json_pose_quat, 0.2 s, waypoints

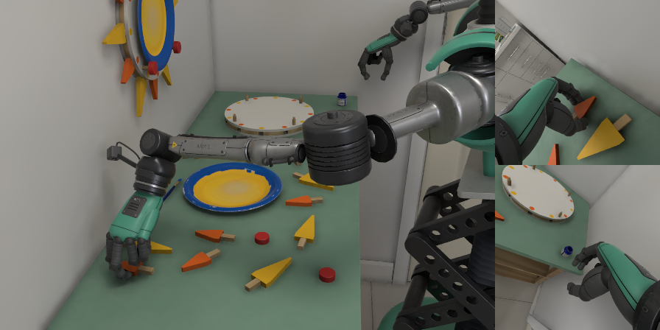R 399 -424 102, 0 0 -100, 100 9 0, 34, tips 15 22 124, 24 72 126, 7 71 125, -10 40 66, -21 39 60. L 568 568 16, 0 -1 -100, 0 -100 1, 34, tips 15 -22 124, 23 -70 126, 6 -71 125, -10 -40 66, -22 -39 60. Base. Camera 18 1131 603, 42 -78 -46, -89 -46 -3
{"right": {"position": [0.399, -0.424, 0.102], "rotation": [0.001, 0.674, 0.739, -0.001], "gripper": 0.034, "thumb": [0.015, 0.022, 0.124], "index": [0.024, 0.072, 0.126], "middle": [0.007, 0.071, 0.125], "ring": [-0.010, 0.040, 0.066], "little": [-0.021, 0.039, 0.060]}, "left": {"position": [0.568, 0.568, 0.016], "rotation": [0.003, 1.000, -0.002, 0.001], "gripper": 0.034, "thumb": [0.015, -0.022, 0.124], "index": [0.023, -0.070, 0.126], "middle": [0.006, -0.071, 0.125], "ring": [-0.010, -0.040, 0.066], "little": [-0.022, -0.039, 0.060]}, "base": [0.000, 0.000, 0.000]}

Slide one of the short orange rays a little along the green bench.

{"right": {"index": [0.023, 0.072, 0.125], "ring": [-0.010, 0.040, 0.065], "little": [-0.021, 0.039, 0.059]}, "left": {"gripper": 0.025, "thumb": [0.015, -0.026, 0.124], "index": [0.023, -0.064, 0.126], "middle": [0.006, -0.066, 0.125], "little": [-0.021, -0.039, 0.060]}}
